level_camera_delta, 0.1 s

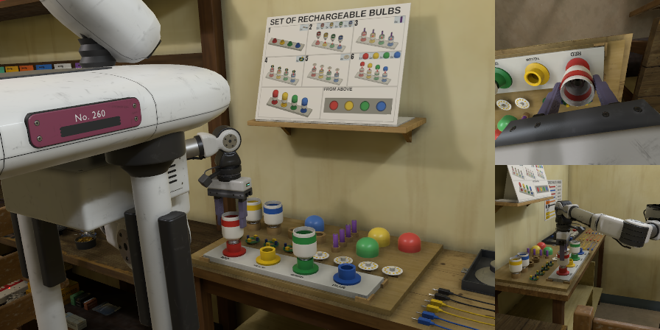R -71 456 1265, -1 100 -1, -87 0 49, 57. Base. Camera 1378, -2 23 97, 100 6 0

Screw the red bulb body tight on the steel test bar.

R501502502500550499510 B500500500
